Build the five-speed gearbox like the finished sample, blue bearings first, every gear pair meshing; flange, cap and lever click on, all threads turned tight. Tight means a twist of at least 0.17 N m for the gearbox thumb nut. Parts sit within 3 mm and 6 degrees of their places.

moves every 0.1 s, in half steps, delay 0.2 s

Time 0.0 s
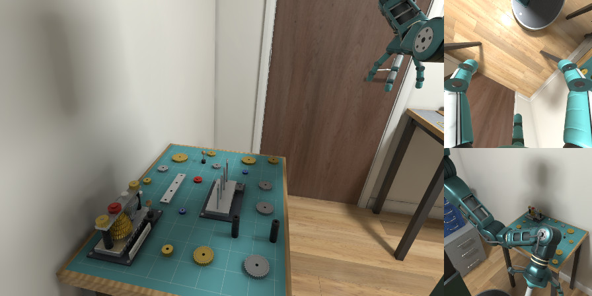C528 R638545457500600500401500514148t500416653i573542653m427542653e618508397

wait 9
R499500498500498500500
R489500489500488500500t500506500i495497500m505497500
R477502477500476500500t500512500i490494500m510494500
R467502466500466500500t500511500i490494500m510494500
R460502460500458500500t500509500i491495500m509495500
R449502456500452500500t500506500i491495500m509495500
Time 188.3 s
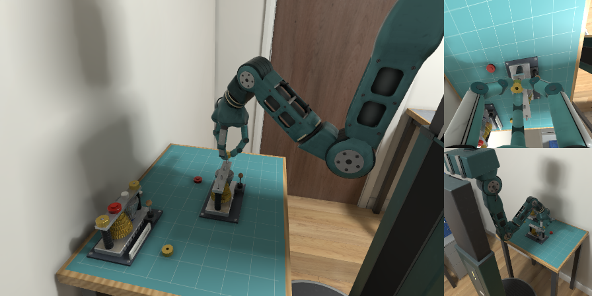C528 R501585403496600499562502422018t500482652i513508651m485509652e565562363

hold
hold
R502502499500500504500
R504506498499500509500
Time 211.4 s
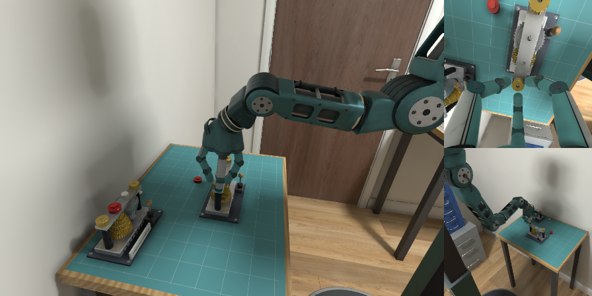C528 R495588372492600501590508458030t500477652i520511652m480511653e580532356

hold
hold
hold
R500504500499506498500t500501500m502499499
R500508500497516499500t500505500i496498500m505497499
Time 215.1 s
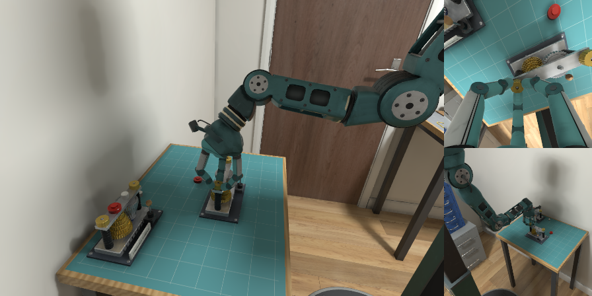C528 R495589373493600501595506531018t500482652i514508652m486508652e580532360

hold
R497498499501502502500t500508496i494495496m509496496
Ri494495496
Rt500510495i492494495m511495495
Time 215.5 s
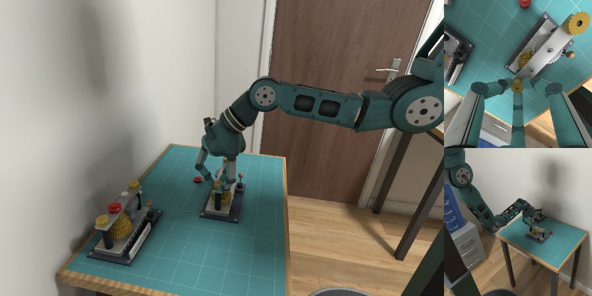C528 R495589373492600501600508495018t500482652i514508651m486508652e582533358

R497496499501498502500t500506497i495497497m506497497
R498492501500492500500t500501500i499500500m501500500
R498490501502472499500t500499500i501500500m499500500
R498492501506438500500t500498500m499501500
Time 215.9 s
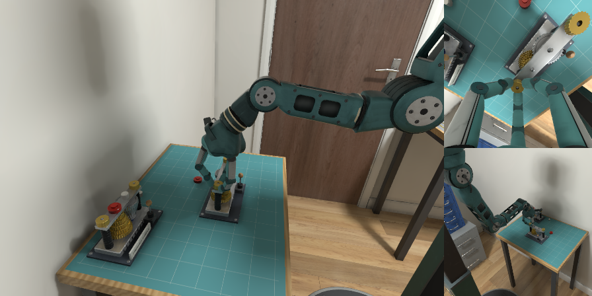C528 R495589373492600501600508495019t500482652i515508651m485508652e582533358

R500496500508412499500t500497500i501501500m499501500
R500502500508398499500t500497500i502501499m498501499
R498502501508392499500t500498500i502501500
R499500503508392499500i502501500m498501500
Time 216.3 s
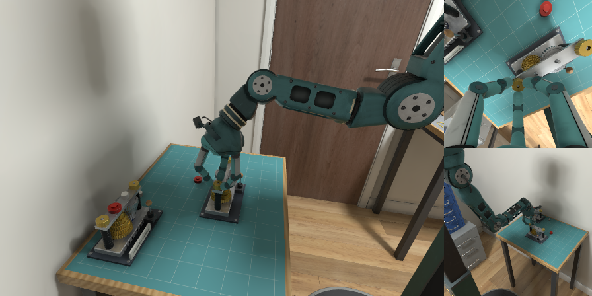C528 R495588373492600502593507535023t500480653i516509652m484509652e580532360

R501500502508392499500i502501501m498501501
R500500500508392499500
R500500500510392498500
R500500500509394496500
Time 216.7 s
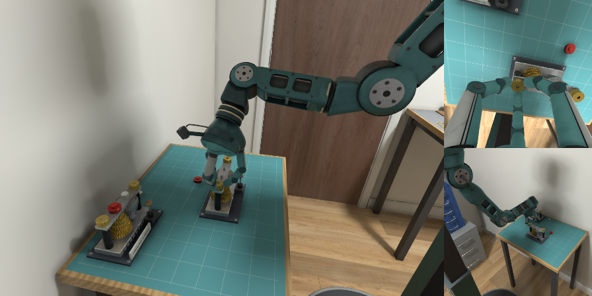C528 R495588373491600502541502591027t500478653i518510652m482511652e570527366

R499500498509394496500
R497498499507392497500
R500498500508392499500
R500498500508392499500
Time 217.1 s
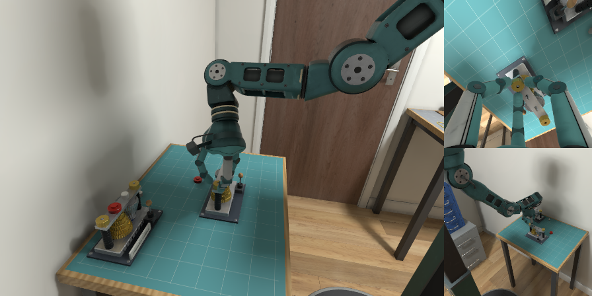C528 R495588373491600502463495593028t500478653i519511652m481511653e555517369

R499500498510392498500
R499498498510392498500
R499500498510392498500
R499500498510392498500
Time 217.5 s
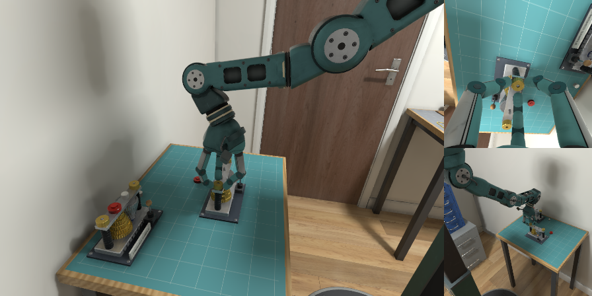C528 R495588373491600501408491538028t500478653i519511652m481511653e545508366

R499500498510392498500
R502500499510392498500
R502500499510394498500
R502500499510394498500
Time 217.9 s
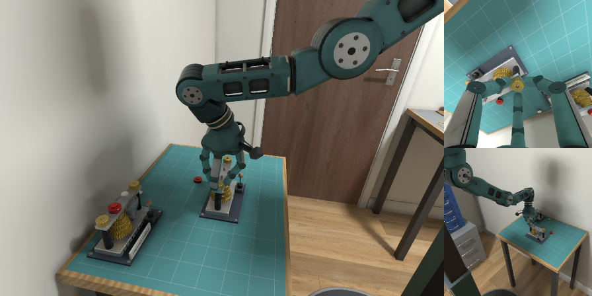C528 R495588373492600501409493460028t500478653i519511652m481511653e547511359

R502500499509392501500
R502500499509392501500
R503500501510394498500
R503500501510392498500
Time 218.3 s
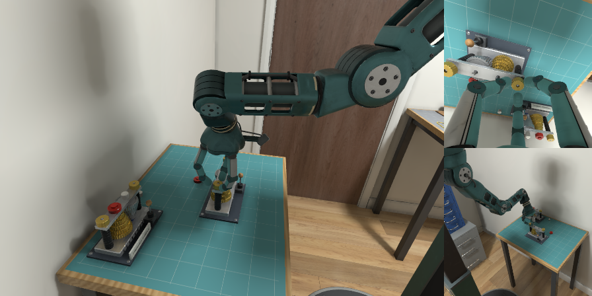C528 R495588372492600501455497411028t500478653i519511652m481511653e559522354

R503502501510392498500
R500502500509394501500
R500500500509394501500
R501500502508398499500
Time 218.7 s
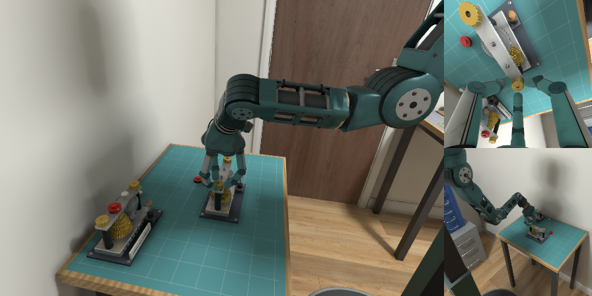C528 R495588373492600501542504409028t500478653i519511652m481511653e573529354

R501500502508408499500
R499498503505440502500
hold
hold
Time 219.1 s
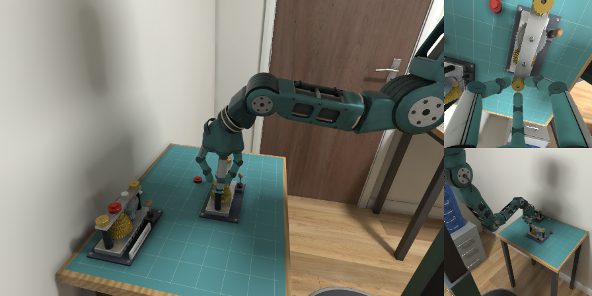C528 R495588372492600501592508461028t500478653i519511652m481511653e581532356

hold
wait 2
R502502499
hold
hold
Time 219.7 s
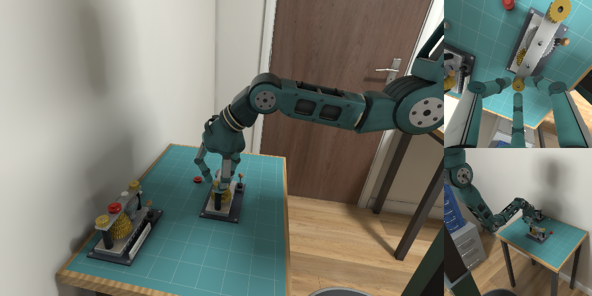C528 R495588373491600501595509471028t500478653i519511652m481511653e582533357

hold
R500504500499506498500t500505500i496498500m504497500
R500506500499516498500
R500504500496546500500t500505500i496498500m505497500
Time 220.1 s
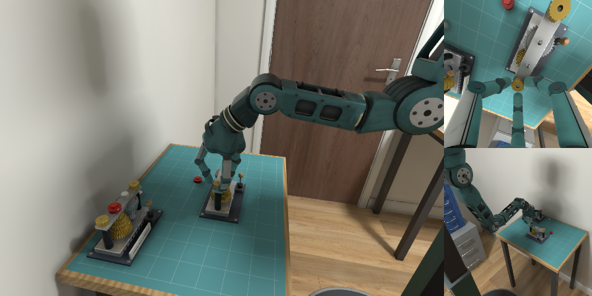C528 R495588373491600501595509470028t500478653i519511652m481511653e582533357

R500504500494576500500t500502499i499499499m502499499
R500502500494594500500t500506497i494497497m506497497
R500500500492602501500t500509495i489494494m511494493
R498500501492608501500t500512494i487492493m515492492
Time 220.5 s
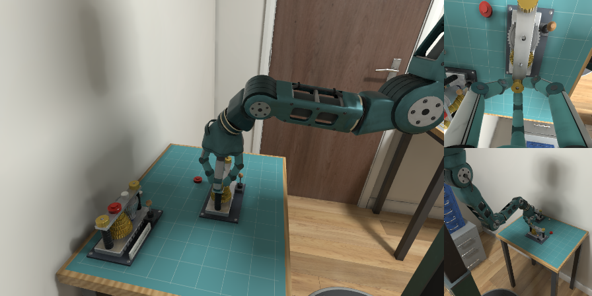C528 R495589373492600501581507442021t500481653i516509653m484509653e580532356

R498498501492608501500
R498498501493608503500
R498498501492608501500
R498498501492608501500
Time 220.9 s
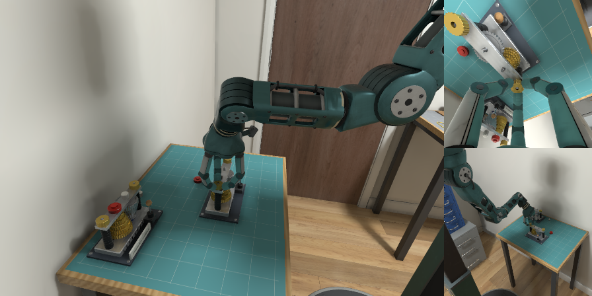C528 R495590372492600501508502400018t500482652i514508651m485509652e569527354

R499498503490608502500
R499498503490608502500
R501498502489608500500
R501498502489608500500
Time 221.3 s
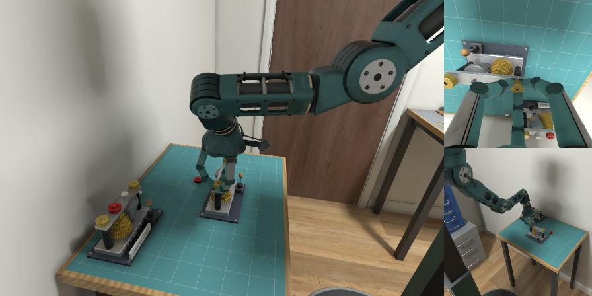C528 R495590372491600502434496425018t500483652i514508651m485509652e555518355

R501498502488608503500
R501498502488610503500
R501498502488610503500
R501498502488610503500
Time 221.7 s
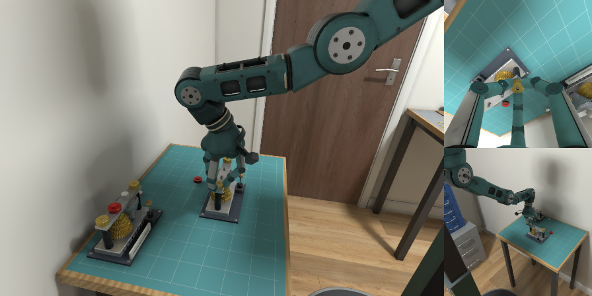C528 R495590372492600502400492494018t500483651i515508652m485509652e544508361

R503498501489610505500
R503498501489610505500
R503498501489608505500
R503498501489608505500
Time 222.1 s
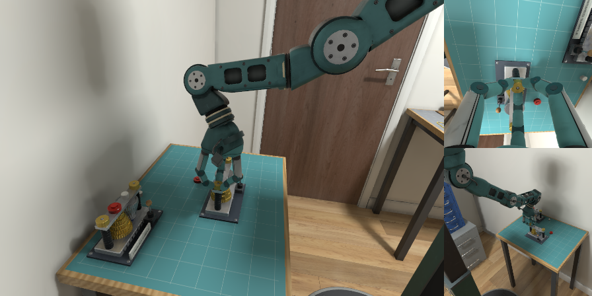C528 R495590373492600503427492568018t500483651i515509652m485508652e546510367

R502498499489610505500
R502498499489610505500
R502498499489608505500
R502498499492608506500
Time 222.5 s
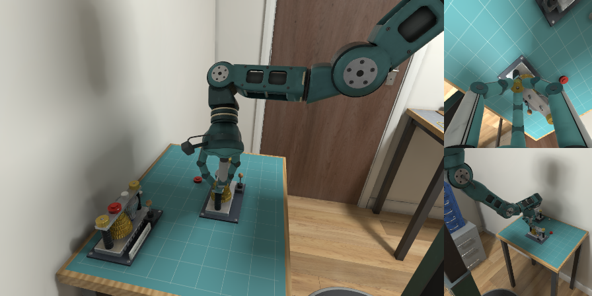C528 R495590373493600503488497599018t500482652i515509652m486508652e559520369

R501498497492610506500
R501498497492610506500
R499498498492610506500
R499498498492606506500
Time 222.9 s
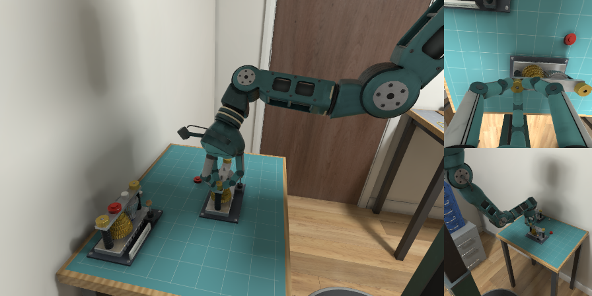C528 R495590373494600502569503572018t500482652i514508652m486508652e572528365

R499496498492600506500
R497496499494578507500i489492493m511492493
R497496499498540505500
Ri489492493m511492493
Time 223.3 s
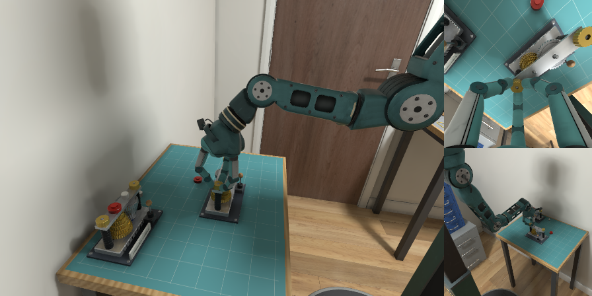C528 R495590373493600501600507506018t500481652i514508651m486508652e581532359

R497496499501502502500i489492494m511492493
Ri489492494m511492493
Ri490492494m511492494
R498494501501498502500t500507498i494495497m506495497
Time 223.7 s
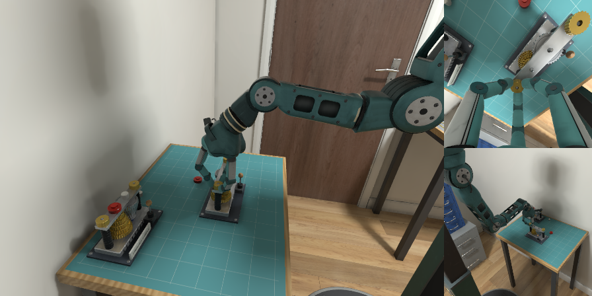C528 R495590373492600501600508495018t500481652i514508651m486508651e582533358

R498490501501492502500t500501500i499499500m501500500
R498490501502472499500t500499500i501500500m499500500
R498492501504438498500t500498499i501501499m499501499
R500498500506412500500t500497499i501500499m499501499
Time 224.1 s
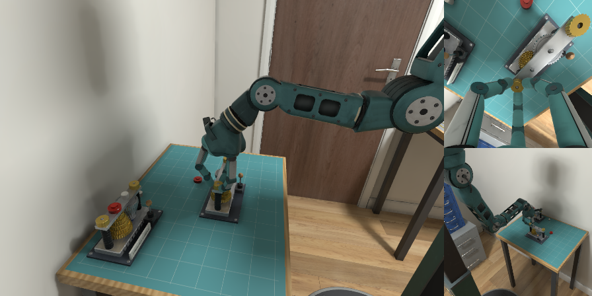C528 R495589373492600502600508497019t500481653i515509652m485509652e582533358

R502502499508398499500
R500502500510392498500t500499500i502501500m498501500
R498500501508392499500i502501500m498501500
R499500503508392499500m498501501
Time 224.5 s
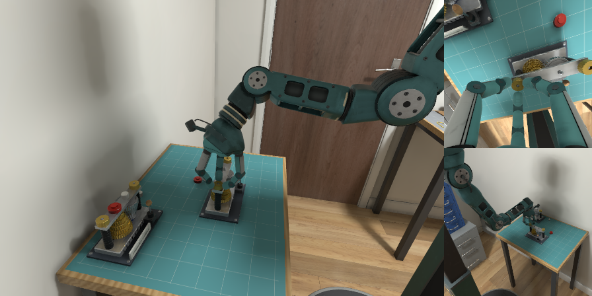C528 R495588373492600502579505561024t500478652i516509651m484510651e578531362

R499500503508392499500t500499501i502501501
R500500500509392496500m498501501
R500500500509392496500
R499498498507392497500i501501500
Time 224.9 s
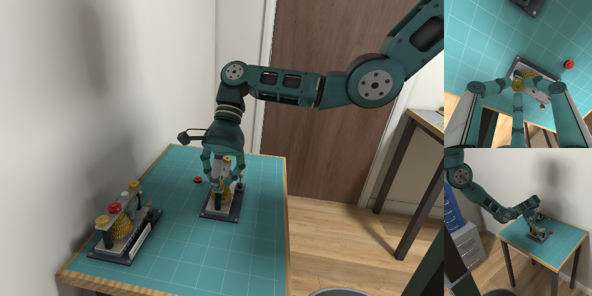C528 R495588373491600502512499599027t500478652i518511652m481511652e566525367

R499498498508392499500
R499498498508392499500
R499500498510394498500
R499498498510392498500
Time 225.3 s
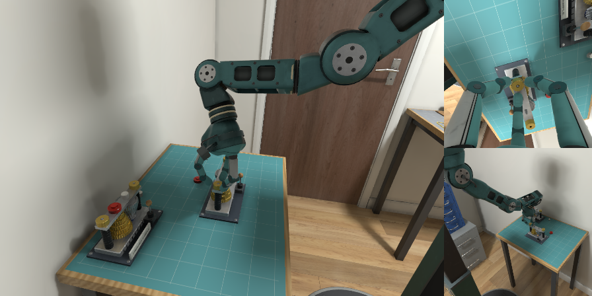C528 R495588373491600501437493577029t500477653i519511652m481511652e552515369

R500500500510392498500
R500500500510392498500
R499500498510394498500
R499500498510394498500
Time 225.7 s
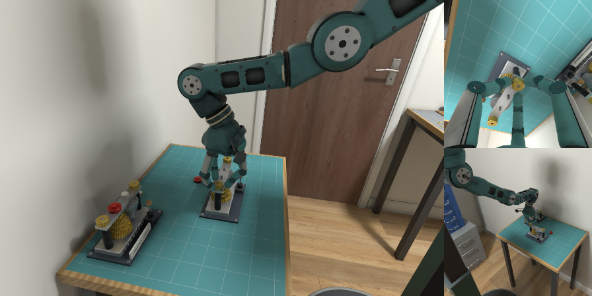C528 R495588373491600501401491509029t500477653i520511652m480511652e544508364

R502500499510392498500
R502500499510392498500
R502500499510392498500
R502500499510394498500
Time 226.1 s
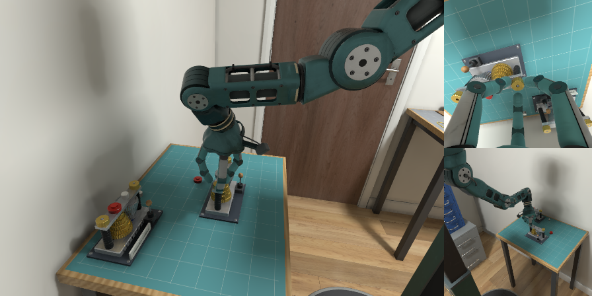C528 R495588373491600501424494435029t500477653i520511652m480511652e549514357

R502500499510392498500
R503500501508392499500
R503500501508392499500
R503500501510394498500
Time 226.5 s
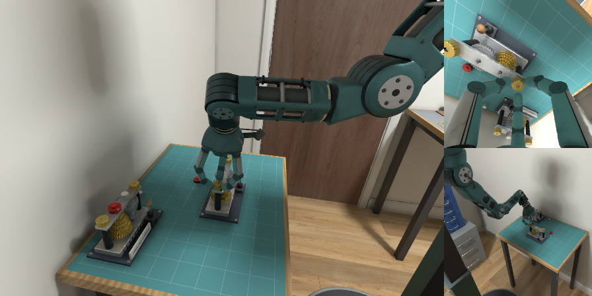C528 R495588372492600501494501400029t500477653i520511652m480511652e562524354

R500502500508392499500
R500502500508394499500
R501500502509400501500
R501500502507408501500
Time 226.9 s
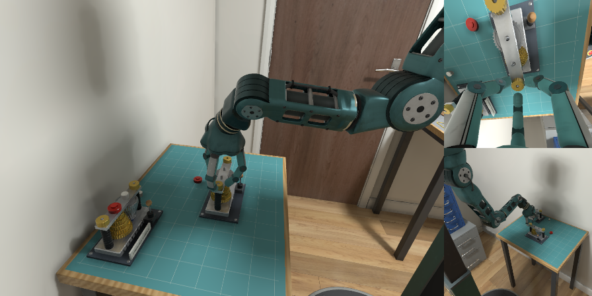C528 R495588372493600501567505426029t500477653i520511652m480511652e576531355

R499498503505440502500
R499500503503476501500
R500500500
hold
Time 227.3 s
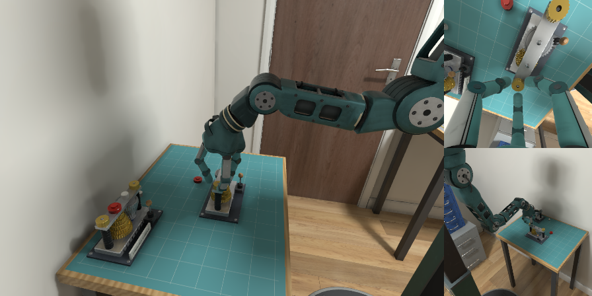C528 R495588373491600502595509471029t500477653i520511652m480511652e582533357

R500500500500502500500t500503500i499499500m502499500
R500504500500506500500t500506500i496498500m504497500
R500508500498514501500
R500506500496542500500t500505500i496498501m505497500
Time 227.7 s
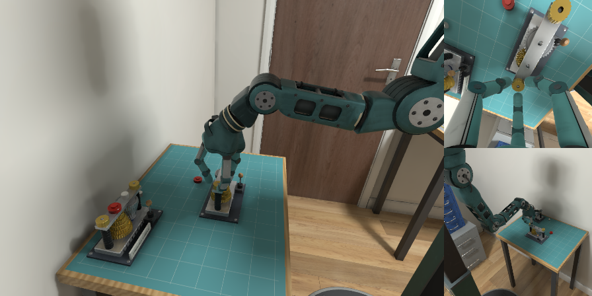C528 R495588373491600502595509471029t500478653i520511652m481511653e582533357

R502504499493574499500t500501499i496498500m500500499
R502502499493594499500t500505498i496498498m505497498
R501500497492604501500t500509495i493496495m508495495
R497498499493608503500t500513494i490494493m513492493
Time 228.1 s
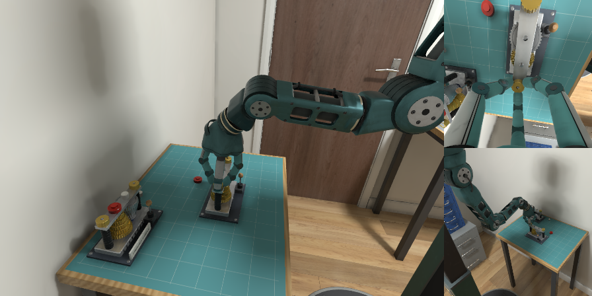C528 R495589373492600501577507437021t500481653i516509653m484509653e580532356

R497498499492608501500t500514493i488493493m514492492
R497498499492610501500t500513494
R498498501492610501500m514491492
R498496501492608501500
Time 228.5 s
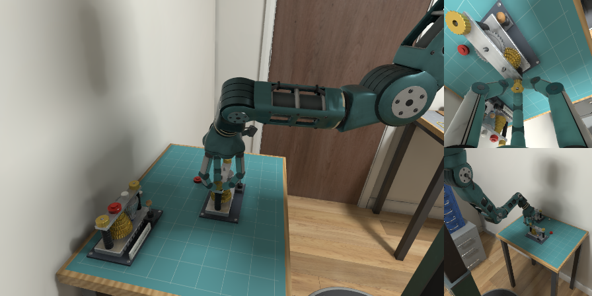C528 R495590372492600501510502400018t500483652i514508651m485509652e569528354

R498498501490608502500
R498498501490608502500
R498496501490608502500
R498498501490608502500
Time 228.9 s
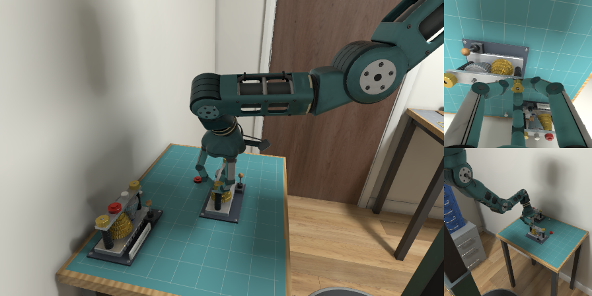C528 R495590372492600502443497418018t500483652i515508651m485509652e555519355

R499498503490608502500
R501496502488608503500
R501498502488610503500
R501498502488610503500
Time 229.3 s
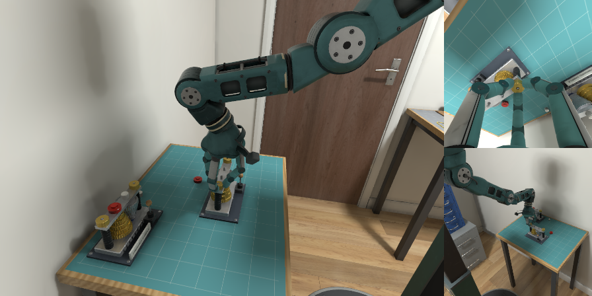C528 R495590372492600503401492493018t500483652i515509652m485509652e544508361

R501498502491610504500
R501498502491610504500
R501498502489608505500
R501498502489608505500
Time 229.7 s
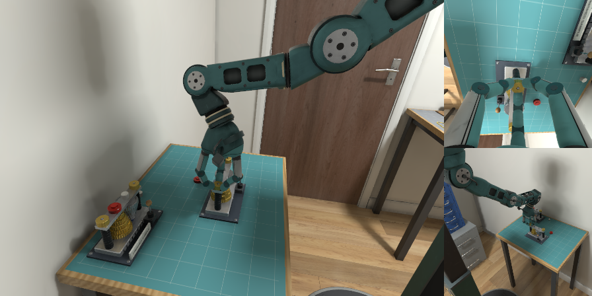C528 R495590372493600503426493567018t500483652i515509652m485509652e546509367

R503498501491610504500
R503498501492610506500
R503498501492610506500
R502498499492610506500
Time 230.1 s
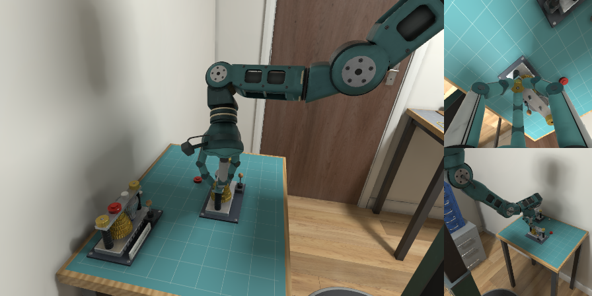C528 R495590373494600502495498600018t500483652i515509652m485509652e558519369

R502498499492610506500i487492492m513492493
R502498499492610506500
R502498499492610506500
R502496499492604506500i488492493m513492493
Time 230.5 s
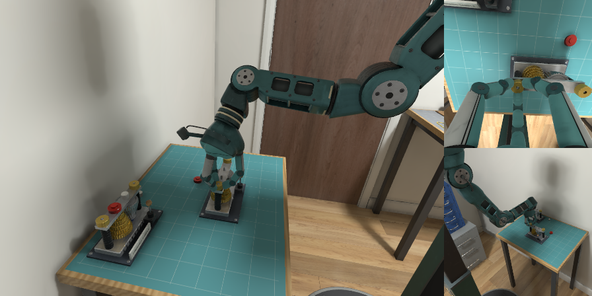C528 R495590373493600502561502579018t500483652i515509652m485508651e572528365

R501496497493600505500
R499496498495582504500
R499496498498546505500i489492494m512492494
Ri489492494m512491494
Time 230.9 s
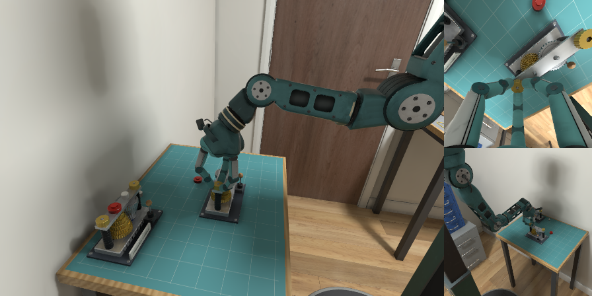C528 R495590373494600501600506507018t500483653i515508651m485508651e581532359

Rt500512494i490493494m511492494
Rt500513494i489492494m512492494
R499494498501498502500t500508497i494495497m507495497
R499492498501492502500t500501500i499499500m501499500
R499490498503474501500t500499500i501500500m499500500
